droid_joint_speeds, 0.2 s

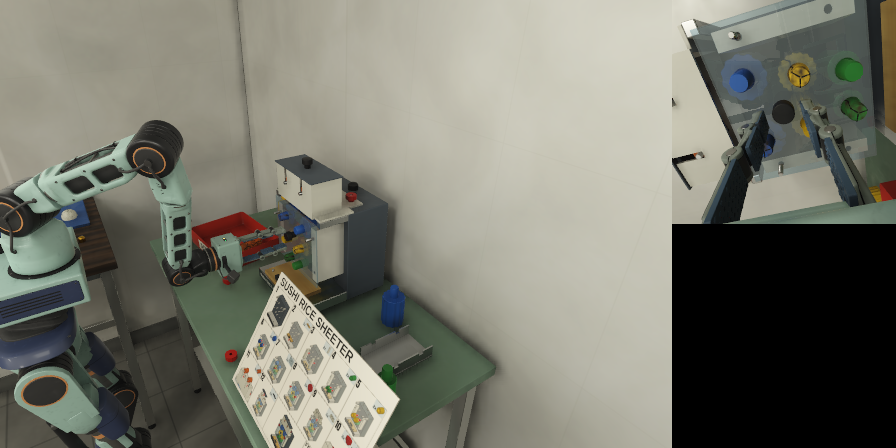R joints 39 62 14 131 -31 -93 -107, 582 -116 209, 100 1 -1, -1 0 -100, 42. Torso joints 436. Base. Camera 148 -1110 841, 47 74 -48, 84 -54 0

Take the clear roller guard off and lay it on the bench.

[-0.08, 0.00, 0.08, -0.20, 0.13, 0.16, 0.07, 0.70, 0.000, 0.000, 0.000, 0.00]
